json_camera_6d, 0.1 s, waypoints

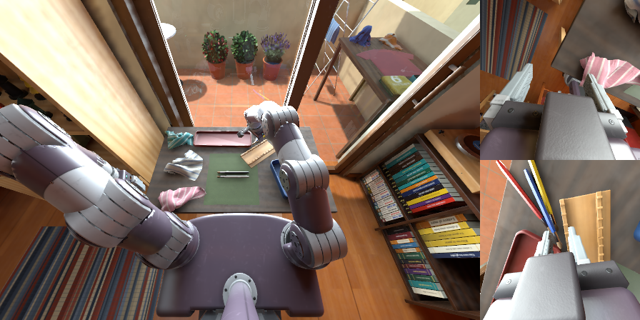R 105 -125 913, 21 34 92, 61 69 -40, 31. L -461 130 668, -1 54 84, 95 -25 17, 94. Base. Head 0 57. Camera 765, 0 -54 -84
{"right": {"position": [0.105, -0.125, 0.913], "rotation": [0.766, -0.640, 0.058, 0.606, 0.690, -0.396], "gripper": 0.031}, "left": {"position": [-0.461, 0.130, 0.668], "rotation": [-0.299, -0.806, 0.511, 0.954, -0.250, 0.165], "gripper": 0.094}, "base": [0.000, 0.000, 0.000], "head": [0.000, 1.001]}

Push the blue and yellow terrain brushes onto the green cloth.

{"right": {"position": [0.126, -0.150, 0.934], "rotation": [0.702, -0.706, 0.094, 0.686, 0.635, -0.355], "gripper": 0.031}, "left": {"position": [-0.462, 0.130, 0.668], "rotation": [-0.300, -0.805, 0.511, 0.954, -0.249, 0.167], "gripper": 0.094}, "base": [0.000, 0.000, 0.000], "head": [-0.002, 1.001]}
